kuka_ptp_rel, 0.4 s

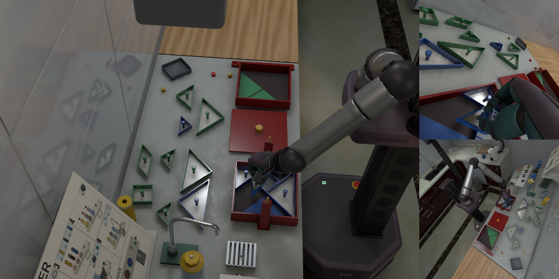R joints -80 55 -38 98 -8 42 109, 430 286 98, 0 0 -100, 66 -75 0, 3, tips 16 34 125, 17 59 125, 6 45 63, -10 43 56, -22 41 51. Torso joints 744. Base. Camera 488 1201 1363, 7 -64 -76, -99 -10 0

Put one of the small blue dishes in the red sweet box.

GRIP(0.0)
